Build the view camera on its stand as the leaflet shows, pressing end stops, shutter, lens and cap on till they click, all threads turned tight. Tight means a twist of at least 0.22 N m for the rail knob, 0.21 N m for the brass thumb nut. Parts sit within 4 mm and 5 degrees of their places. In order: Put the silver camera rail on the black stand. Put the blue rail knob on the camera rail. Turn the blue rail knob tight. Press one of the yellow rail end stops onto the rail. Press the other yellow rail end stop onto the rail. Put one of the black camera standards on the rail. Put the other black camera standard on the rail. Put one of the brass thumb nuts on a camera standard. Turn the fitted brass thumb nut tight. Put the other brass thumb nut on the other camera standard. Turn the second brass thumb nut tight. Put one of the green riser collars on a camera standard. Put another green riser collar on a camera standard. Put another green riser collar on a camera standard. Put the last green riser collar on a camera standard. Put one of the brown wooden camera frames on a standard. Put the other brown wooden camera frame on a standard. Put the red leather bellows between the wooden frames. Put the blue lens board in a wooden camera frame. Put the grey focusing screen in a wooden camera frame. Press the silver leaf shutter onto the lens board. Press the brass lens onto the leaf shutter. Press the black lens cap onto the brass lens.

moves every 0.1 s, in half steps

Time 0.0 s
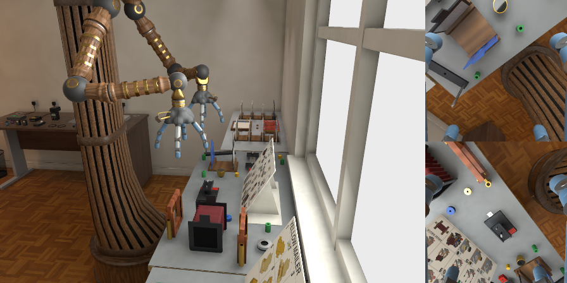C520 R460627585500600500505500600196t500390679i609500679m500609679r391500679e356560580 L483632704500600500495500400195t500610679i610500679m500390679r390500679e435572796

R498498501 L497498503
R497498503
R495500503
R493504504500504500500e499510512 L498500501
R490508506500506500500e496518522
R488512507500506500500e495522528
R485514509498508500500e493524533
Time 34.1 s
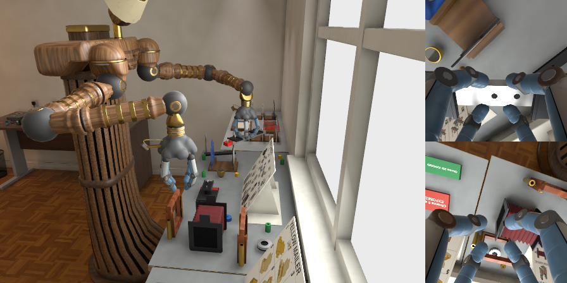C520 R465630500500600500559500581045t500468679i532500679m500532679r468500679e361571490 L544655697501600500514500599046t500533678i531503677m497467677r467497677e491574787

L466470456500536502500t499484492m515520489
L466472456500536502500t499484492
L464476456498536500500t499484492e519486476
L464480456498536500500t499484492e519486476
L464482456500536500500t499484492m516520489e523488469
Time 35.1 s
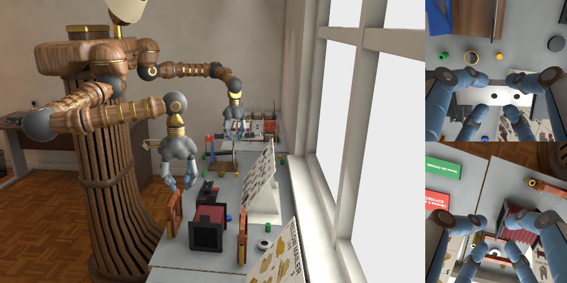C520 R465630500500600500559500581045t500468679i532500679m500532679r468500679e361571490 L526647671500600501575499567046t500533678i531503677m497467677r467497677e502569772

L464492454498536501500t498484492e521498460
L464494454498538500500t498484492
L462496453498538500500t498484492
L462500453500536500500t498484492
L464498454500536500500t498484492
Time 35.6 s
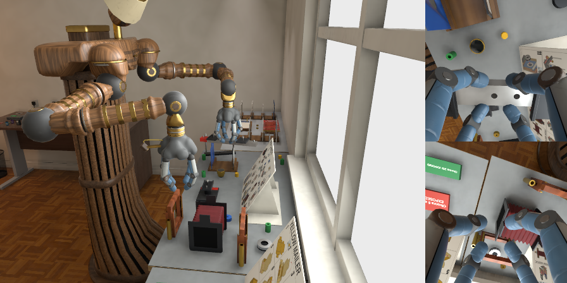C520 R465630500500600500559500581045t500468679i532500679m500532679r468500679e361571490 L516647657500600500593500536046t500533678i531503677m497467677r467497677e507569761

L464500456500536500500t498484492e518498453
L464502456500536500500t498484492e517502451
L464504456498536500500t498484492e515502450
L464506456498536501500t498484492e514500452
L465506458500536500500t498484492
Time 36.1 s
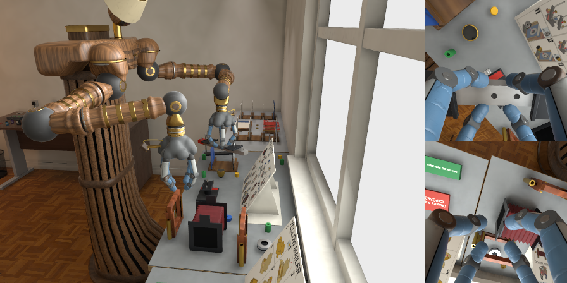C520 R465630500500600500559500581045t500468679i532500679m500532679r468500679e361571490 L507649644500600500600500502046t500533678i531503677m497467677r467497677e512569748

L465508458500536500500t498484492
L466510456498536500500t498484492
L467514459498536500500t498484492
L467514460500536500500t498484492
L469518461500536500500t498484492
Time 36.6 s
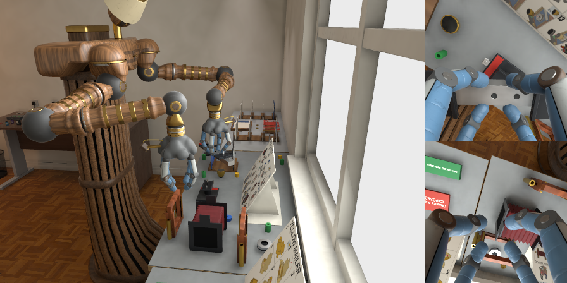C520 R465630500500600500559500581045t500468679i532500679m500532679r468500679e361571490 L498654632500600500594500467046t500533678i531503677m497467677r467497677e514572734

L469522461500536500500t498484492e505510450
L470526463498536500500t498484492e502510451
L472528466498536500500t498484492e501512455
L475534469500536500500t498484492e499520454
L478542474500536500500t498484492e498522460
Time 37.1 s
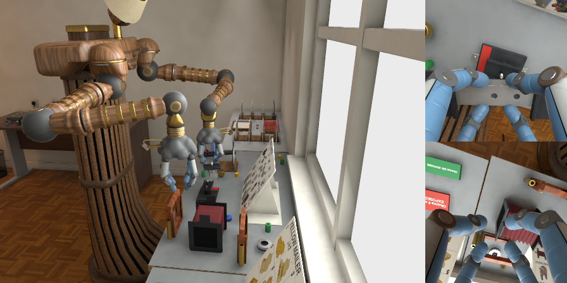C520 R465630500500600500559500581045t500468679i532500679m500532679r468500679e361571490 L491663621500600501577500437046t500533678i531503677m497467677r467497677e515576721

L481550479498536500500t498484492e495524462
L485552486498530500500t498484492e496522474
L493548496498520500500t498484492
L496532501498510500500t498484492
L497510503t498484492
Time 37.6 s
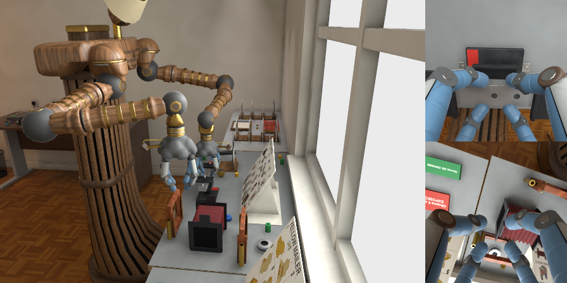C520 R465630500500600500559500581045t500468679i532500679m500532679r468500679e361571490 L488678617500600500560500420046t500533678i531503677m497467677r467497677e514582715

Lt498484492
Lt498484492
Lt498484492r520516490
Lt498484492
Lt498484492
L499496504t498484492
Lt498484492
